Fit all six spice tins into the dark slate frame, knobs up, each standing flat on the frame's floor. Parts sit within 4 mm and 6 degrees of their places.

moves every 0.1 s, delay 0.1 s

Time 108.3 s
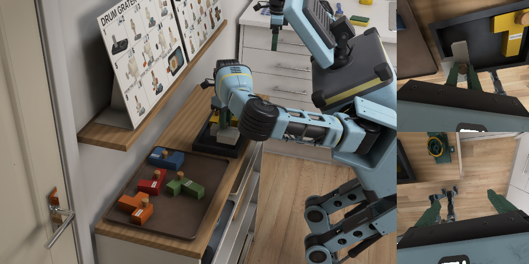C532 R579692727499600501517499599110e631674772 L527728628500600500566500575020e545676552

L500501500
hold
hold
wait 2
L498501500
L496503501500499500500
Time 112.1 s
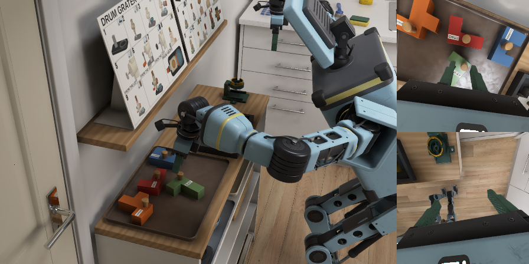C532 R579692727499600501517499599110e631674772 L483726559474597505517500599036e562684514

L467504450500488506500e500504499
L471504457500489506500e499501501
L478502468500492505500
L485501480500495503500
L492501491499497502500
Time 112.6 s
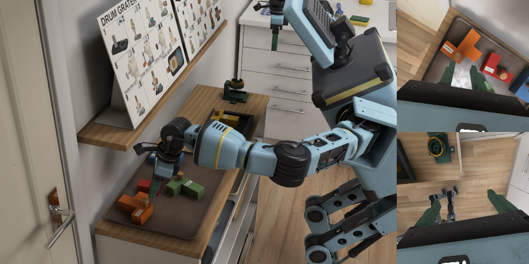C532 R579692727499600501517499599110e631674772 L468728535465594500498499600036e561686515

L497500498
hold
hold
hold
L497507500
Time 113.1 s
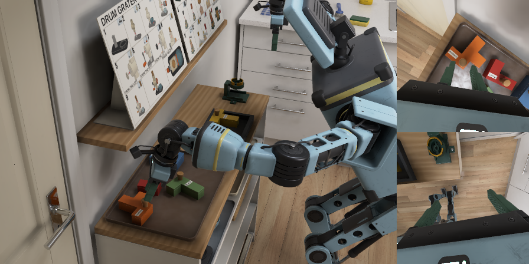C532 R579692727499600501517499599110e631674772 L467728534464593498496500600036e561686515

L494515500
L493519500
L494517500
L496510500
L499503500
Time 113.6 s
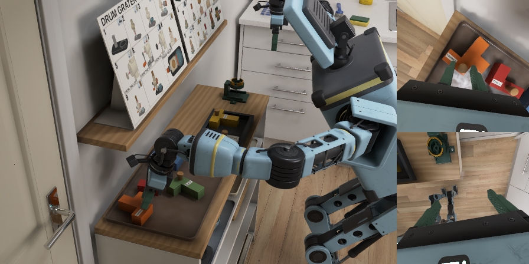C532 R579692727499600501517499599110e631674772 L464736534464593498496500600036e559689517

hold
hold
L500500500500500500464
hold
hold
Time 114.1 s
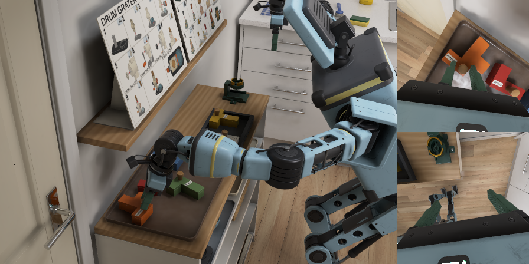C532 R579692727499600501517499599110e631674772 L464736534464593498496500600020e559689517

hold
L501499500
L505493499
L509483498
L512469499
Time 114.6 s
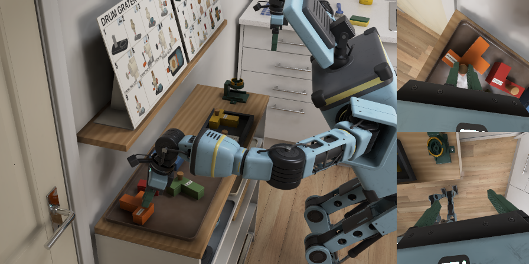C532 R579692727499600501517499599110e631674772 L466733533464593498496501600020e561688515

L513460504e509484494
L518466522e507484496
L524479541500499500500e506487497
L528491551500498500500
L530496552501498499500
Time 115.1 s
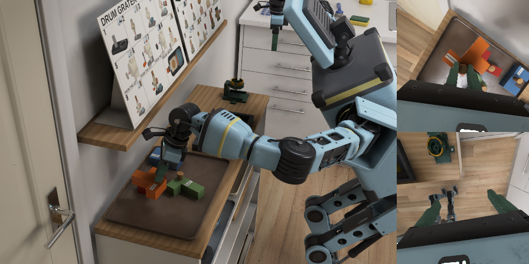C532 R580692727499600501517499599110e631674772 L477719548464593497495501600020e564681513

L531500552501498499500
L531501554501498500500e495492508
L531501554501498500500
L531500554501498499500
L531501553500498499500
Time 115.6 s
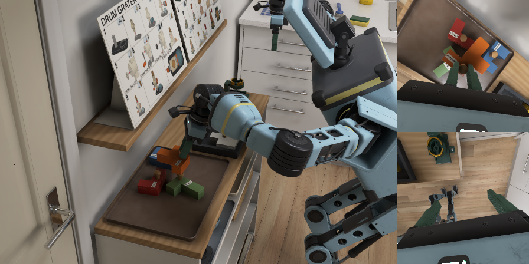C532 R580692727499600501517499599110e631673772 L494719577464593497490500600020e560678518

L530501553500498500500e485490525
L530500552500498500500e485487529
L530499552501498500500e484488534
L530500553501498500500e484490537
L530501553500498499500e485489541
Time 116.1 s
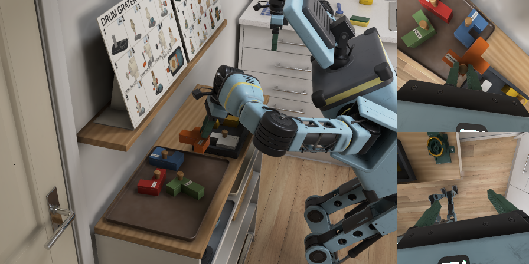C532 R579692727499600501517499599110e631674772 L510719607464593495486500599020e552672535

L529500552500498500500
L529499553500497500500
L529500551
L527501549501498500500e495492548
L522504541e498494541
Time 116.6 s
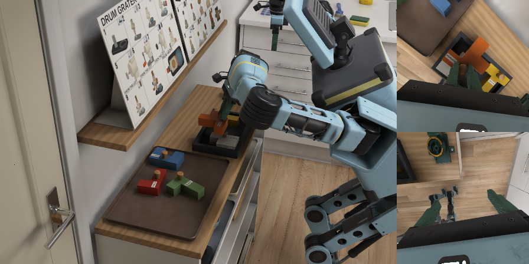C532 R579692727499600501517499599110e631673772 L526719635465593493481500598020e546667561

L517506530500499500500e499499532
L509511515e498505517
L503514505e498505504
L500511500
L500505499
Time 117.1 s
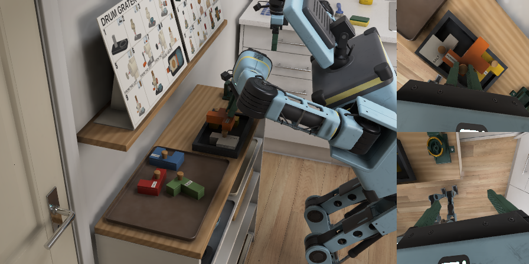C532 R579692727499600501517499599110e631674772 L531725643465593493480500598020e545669570

hold
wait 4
L501501500
L502503500500499501500
L502506500
L501508500
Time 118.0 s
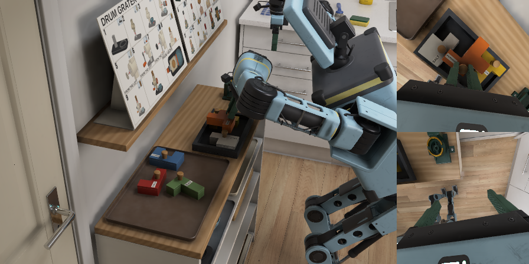C532 R579692727499600501517499599110e631674772 L531726643464593492480500598020e545669571

L500508500
L500508499
L500509500
L500510500500501500500
L499510501
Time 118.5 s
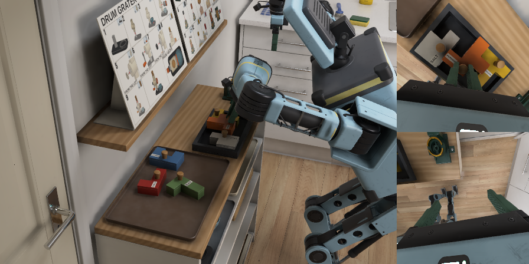C532 R579692727499600501517499599110e631674772 L531731643464593492480500598020e544672571

L498510501500501500500
L498508500500501500500
L499505500
L500502500
hold
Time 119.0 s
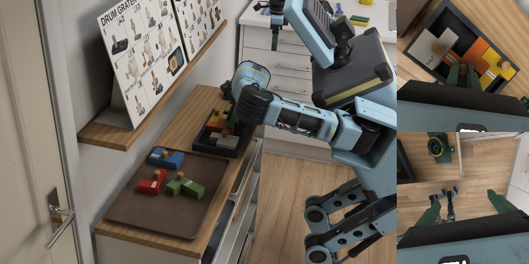C532 R579692727499600501517499599110e631674772 L530735643464593493481501598019e543674571

hold
L500501500500500500516
hold
hold
hold
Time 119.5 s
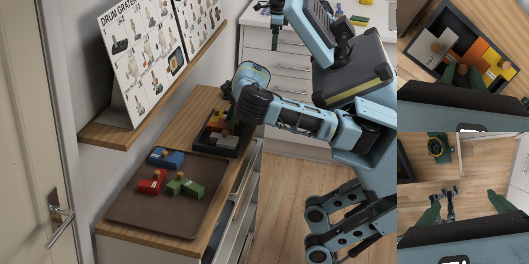C532 R579692727499600501517499599110e631674772 L531735643464593492481501598035e543674571

L502495500
L505487501
L503480494
L496479481500501499500e504488477
L486485466501501497500e504494461
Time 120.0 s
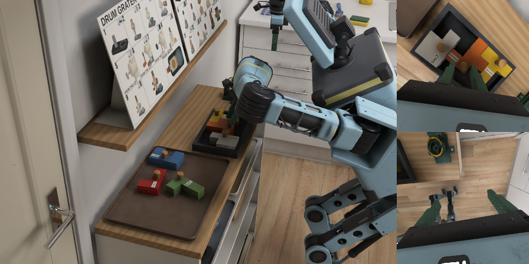C532 R580692727499600501517499599110e631674772 L531728640465593493482501598035e544671567

L476493454501502496500e504504451
L471499449501503496500e506510448
L470501448501503496500e510510449
L471500449500503495500e512510454
L471498449500503495500e514508459
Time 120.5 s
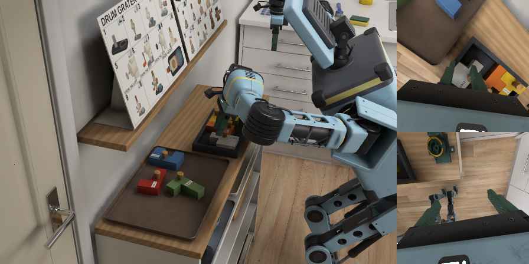C532 R579692727499600501517499599110e631674772 L516726613472596496487500599035e549675539

L470499448500503496500
L470500448500503496500
L470501448500503495500
L470503448500503495500
L471505451500502496500e511507482
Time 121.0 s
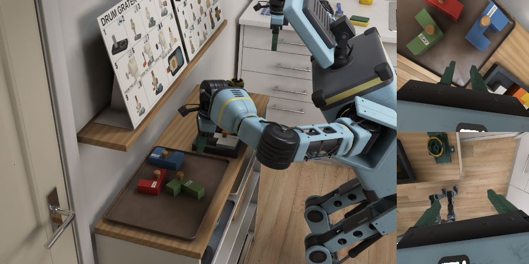C532 R579692727499600501517499599110e631674772 L500727584481598499493500600035e556681523

L474506455500502497500e507503489
L479505464500502497500
L485503475500502498500
L492502485
L497501494499500500500
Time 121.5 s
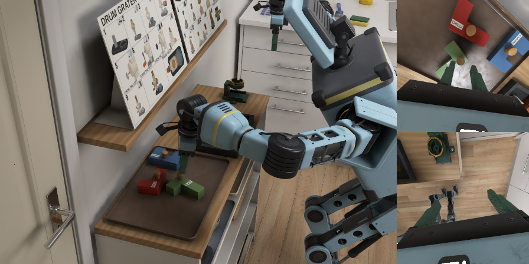C532 R579692727499600501517499599110e631674772 L490729566486599500497499600035e559683519

hold
hold
hold
hold
L499507500
L498514501
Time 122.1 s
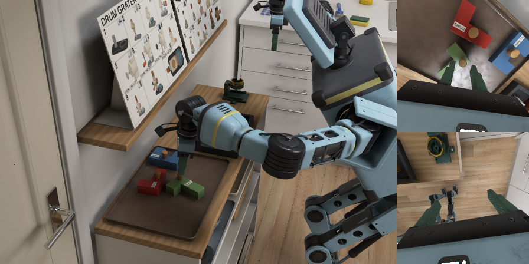C532 R579692727499600501517499599110e631673772 L490729566486599499496500600035e558683519

L498518501
L498517500
L499510500
hold
L500500500
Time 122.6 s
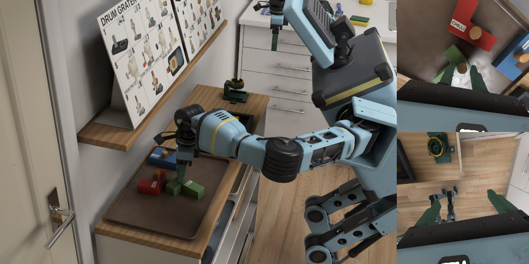C532 R579692727499600501517499599110e631674772 L489737567486599499496500600035e558686519

hold
L500500500500500500464
L500500500
hold
hold
L500499500
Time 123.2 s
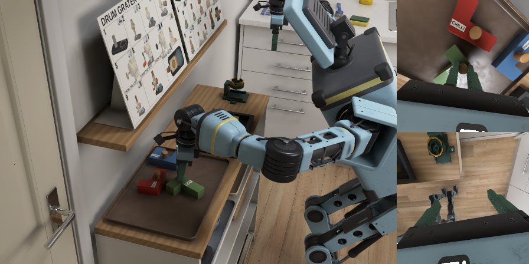C532 R579692727499600501517499599110e631674772 L489737567486599499496500600019e558686519

L502492499
L505482499
L507469501
L508460507500502500500e502481503
L515467524500506500500
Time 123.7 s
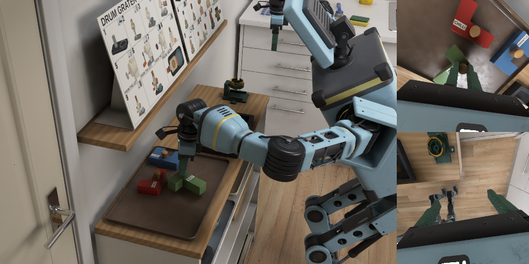C532 R579692727499600501517499599110e631674772 L491727567486599500497500600019e559681519

L524480540500511500500
L530491549500516499500
L531497550500520499500e492494514
L531501550500522500500e491494516
L532500551500523500500e490494519
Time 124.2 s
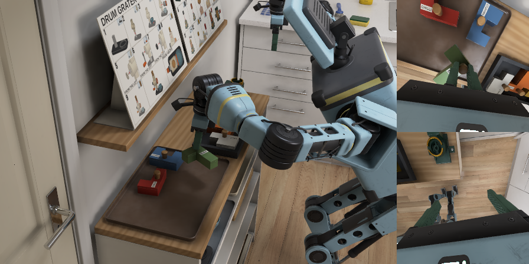C532 R579692727499600501517499599110e631673772 L505719590486599503524501597019e555677526

L532500551500523499500e488496523
L532500551501523499500e487496527
L531501551501522500500e487496530
L531500550500522500500e488495532
L532500550500523500500e488496537
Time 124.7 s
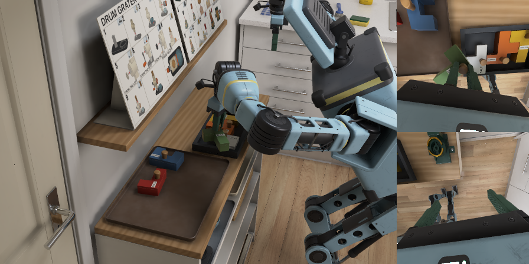C532 R579692727499600501517499599110e631674772 L523720618489599509563500578019e548674541

L531500550501522500500e489498539
L531500550501522499500e491497541
L528501546500521499500
L523503537500517500500
L517508527501512500500
